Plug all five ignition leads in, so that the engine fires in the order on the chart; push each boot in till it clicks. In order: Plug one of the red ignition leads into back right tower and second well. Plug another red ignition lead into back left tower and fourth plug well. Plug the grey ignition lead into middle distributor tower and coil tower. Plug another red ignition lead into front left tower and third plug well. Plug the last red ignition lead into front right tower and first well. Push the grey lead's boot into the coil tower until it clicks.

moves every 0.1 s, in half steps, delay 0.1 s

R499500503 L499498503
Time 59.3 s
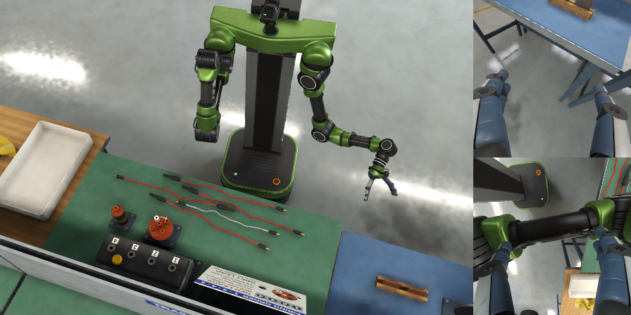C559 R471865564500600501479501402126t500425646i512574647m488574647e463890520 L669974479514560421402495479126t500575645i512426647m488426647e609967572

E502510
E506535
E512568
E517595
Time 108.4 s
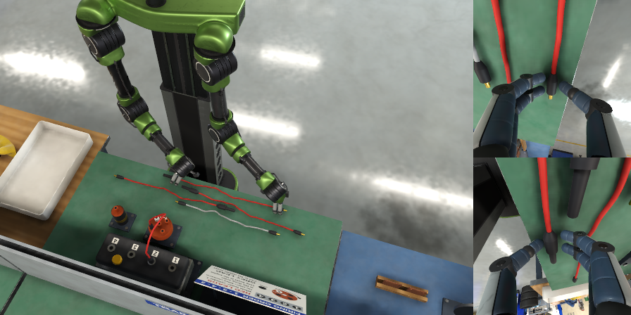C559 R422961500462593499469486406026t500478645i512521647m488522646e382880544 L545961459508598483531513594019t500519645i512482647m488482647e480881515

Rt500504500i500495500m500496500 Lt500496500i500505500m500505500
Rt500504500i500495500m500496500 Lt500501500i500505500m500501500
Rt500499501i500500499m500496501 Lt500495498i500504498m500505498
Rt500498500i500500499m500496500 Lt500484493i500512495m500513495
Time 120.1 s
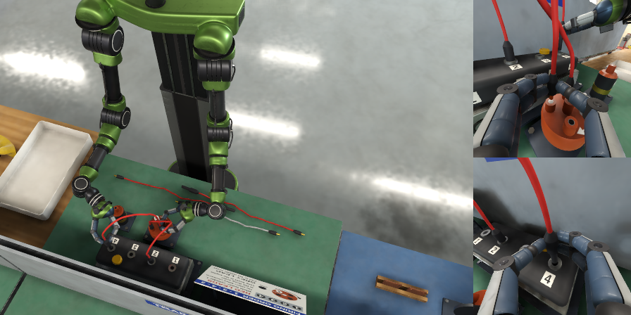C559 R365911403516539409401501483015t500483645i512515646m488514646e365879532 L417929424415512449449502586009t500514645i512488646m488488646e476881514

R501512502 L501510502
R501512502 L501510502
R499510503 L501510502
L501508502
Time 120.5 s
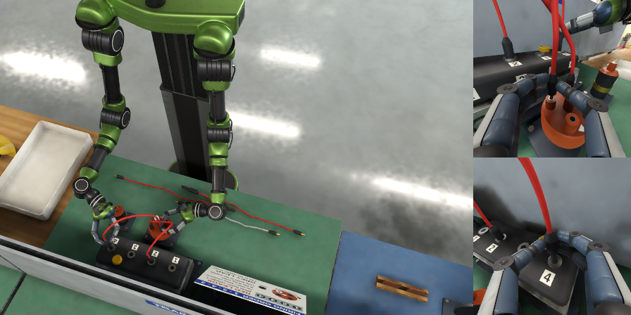C559 R365913403516539409401501483015t500483645i512515646m488514646e365878532 L417931424415512449449502586009t500514645i512488646m488488646e476881512

hold
R501500502 Lt500479489i500517492m500516492
Lt500477488i500519491m500518491
Lt500474486i500521490m500521490
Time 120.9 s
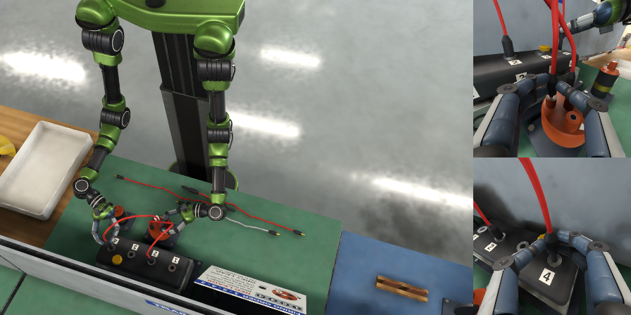C559 R365914403516539409401501483015t500483645i512515646m488514646e365878532 L417932424415512449449502586009t500514645i512487646m488488646e476881512

Lt500475486i500521489
R501506502 L499504503
R501518502 L499510503
R501528502 L499516503
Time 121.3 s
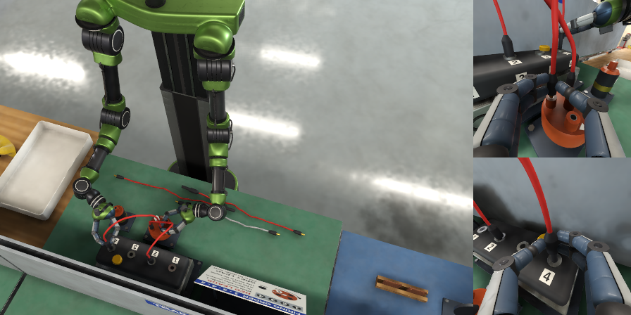C559 R365915403516539409401501483015t500483645i512515646m488514646e365878532 L417932424415512449449502586008t500513644i512487646m488488646e476881512

R501534502 L499518503
R501536502 L499518503
R501542502t500520492i500480491m500484494 L501520502
R500542500t500523489i500478489m500482492 L498524501
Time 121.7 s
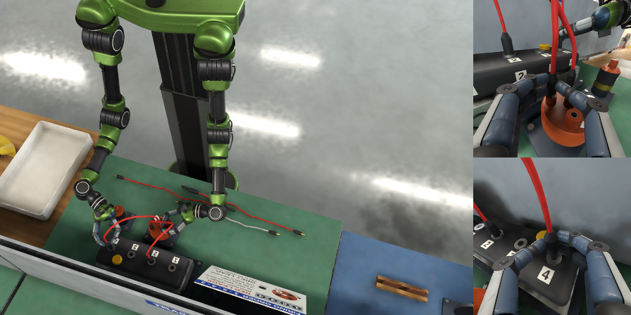C559 R365919403516538409401501483015t500483645i512515646m488514645e364878531 L417933424415512449449502586008t500513644i512487646m488488646e476881510

R500544500t500525488i500476489m500480491 L498526501
R500546500t500527486i500478490 L498526501
R500542500 L498524501t500475486i500521491
R500536500 L498526501
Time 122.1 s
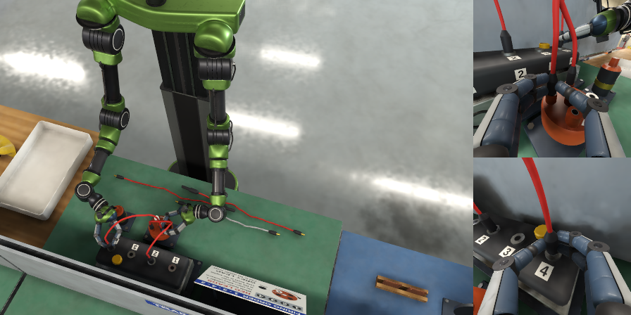C559 R365923403516538409401501483014t500483644i512515646m488514645e364877529 L417935424415511449449502586008t500513644i512487646m488488646e476881508

hold
hold
hold
hold
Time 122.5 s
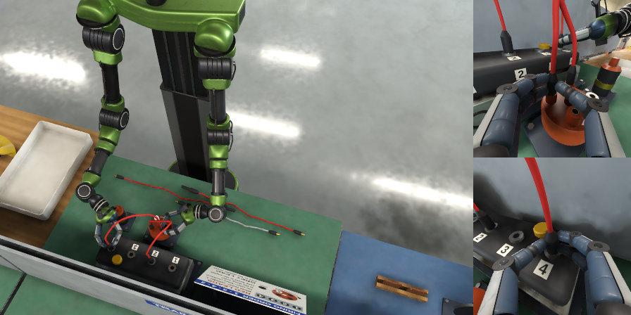C559 R365924403516537408401501483014t500484644i512515646m488514645e363877528 L417935424415510449449503586008t500513644i512487646m488488646e476881507

R500514500 L500514500
R500504500 L498504501
R500498500 L498498501
R500494500 L500494500
R500494500
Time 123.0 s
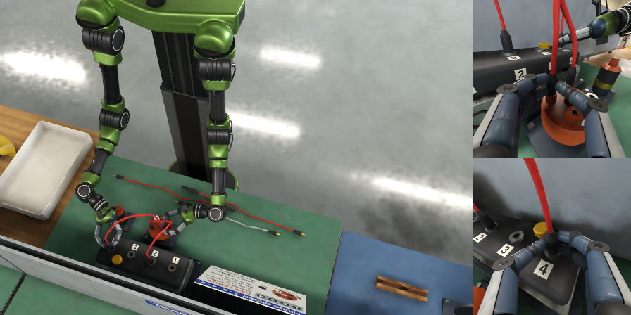C559 R365924403516538409401501483014t500484644i512515646m488514645e364878529 L417935424415512449449502586008t500513644i512487646m488488646e476881509

hold
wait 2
Rt500514494i500488496m500490496 Lt500487494i500511496m500511496
Rt500499500i500499500m500499500 Lt500501500i500501500m500501500
Rt500499500i500501500m500501500 Lt500501500i500499500m500499500
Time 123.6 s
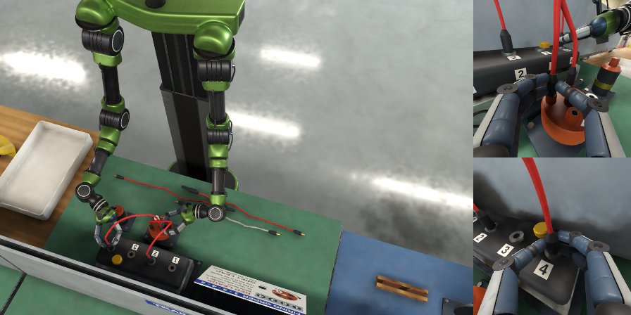C559 R365924403516539409401501483015t500484644i512516646m488515646e364878530 L417934424415513449449502586008t500513644i512487646m488488646e476881511

Rt500498500i500503500m500502500 Lt500502500i500497500m500497500
Rt500497500i500503500m500504500 L499498503t500502500i500496500m500496500
Rt500494500i500507500m500507500 Lt500506500i500493500m500492500
Rt500493501m500507501 Lt500508500
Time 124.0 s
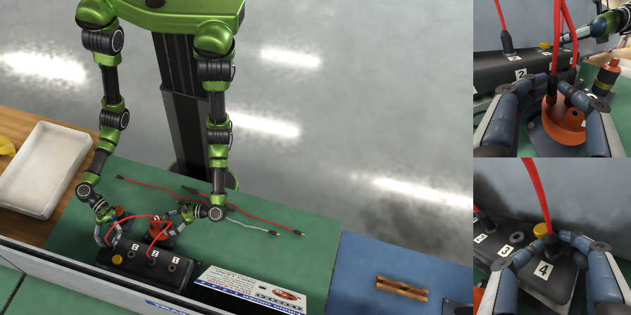C559 R365923403516539409401501483021t500480644i512518647m488517646e364878530 L417934424415513449449502586015t500517645i512485646m488485647e476881511

Rt500496501 Lt500505501
R501500502 Li500498500
Rm500501500
R499494515500498500500 L511498509499500498500i500499500
